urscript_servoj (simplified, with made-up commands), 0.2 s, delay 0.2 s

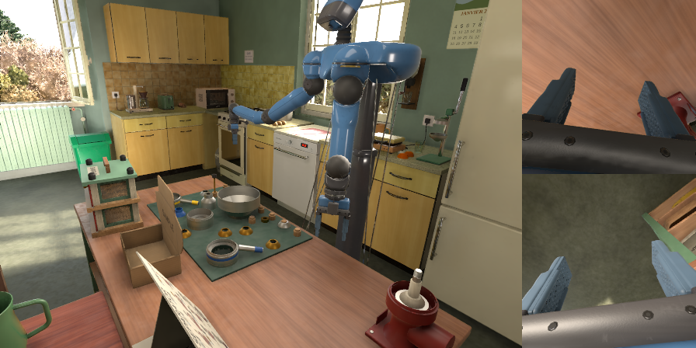R joints 51 50 50 0 -100 -51, 469 -698 959, 0 0 -100, 0 100 0, 94. L joints 65 2 123 0 -114 -1, 235 554 940, 7 17 -98, -90 43 1, 74. Torso joints 709. Base. Camera 596 1376 1453, -14 -93 -34, -99 15 2
right: servoj([0.8916, 0.8683, 0.8695, -0.0007, -1.7377, -0.8918])
right: rq_move(0)
left: servoj([1.1399, 0.0295, 2.1401, -0.0046, -1.9834, -0.0202])
left: rq_move(54)
set_torso([0.709])
set_base([0.000, 0.000, 0.0000])

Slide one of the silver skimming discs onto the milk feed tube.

left: servoj([0.9390, -0.1312, 2.2173, -0.0001, -1.9883, 0.0472])
set_base([0.000, 0.000, -0.0004])
